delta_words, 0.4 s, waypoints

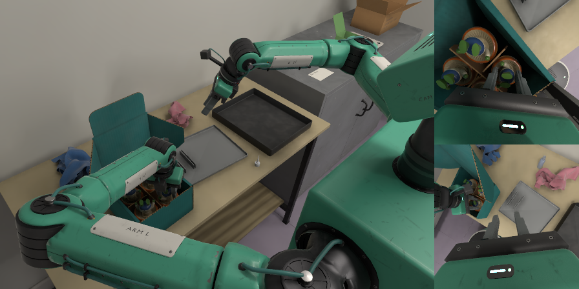R -6 596 823, -47 88 3, 12 3 99, 35. L -125 814 656, 2 99 15, 99 0 -16, 39. Base. Camera 906, 3 68 74, 100 -4 0

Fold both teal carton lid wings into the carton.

R right 0 L left 1 up 2 open 4 B500500500
